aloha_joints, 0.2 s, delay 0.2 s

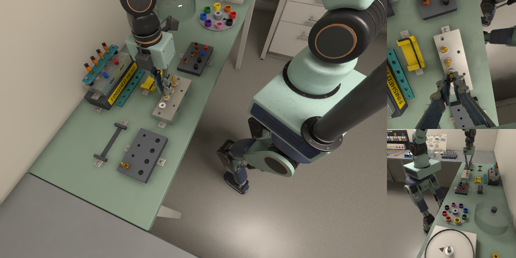R joints -4 29 49 117 -30 47 -44, 329 294 957, 0 0 -100, -91 -41 0, 9. Torso joints 376. Camera -26 465 1430, 35 -27 -90, -68 -73 -5
[-0.065, 0.506, 0.860, 2.050, -0.529, 0.816, -0.760, 0.07, 0.376]

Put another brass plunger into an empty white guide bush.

[-0.072, 0.509, 0.854, 2.055, -0.537, 0.806, -0.751, 0.00, 0.376]
